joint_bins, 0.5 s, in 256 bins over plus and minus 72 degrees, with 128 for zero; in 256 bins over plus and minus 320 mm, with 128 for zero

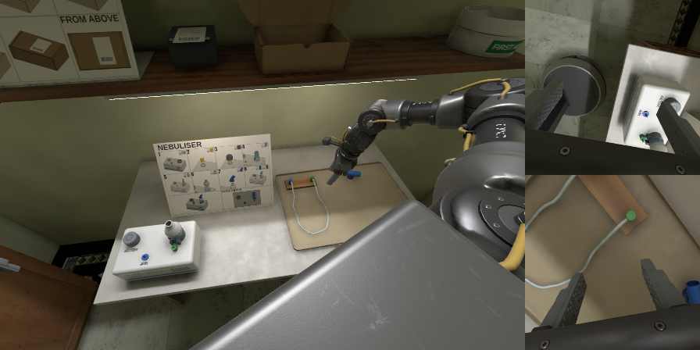R joints 88 77 -118 97 -50 1 68, 422 -541 127, 14 13 -98, 65 -76 -1, 65. L joints 123 53 -123 128 -74 12 -134, 418 354 322, 0 -1 -100, 91 -43 0, 110. Torso joints 858. Base. Head -31 50. Camera 116 -39 749, 55 -33 -77, -51 -86 0

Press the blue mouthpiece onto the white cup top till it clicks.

116 122 126 81 136 159 91 150 128 128 128 128 128 128 128 255 128 128 128 128 128 128
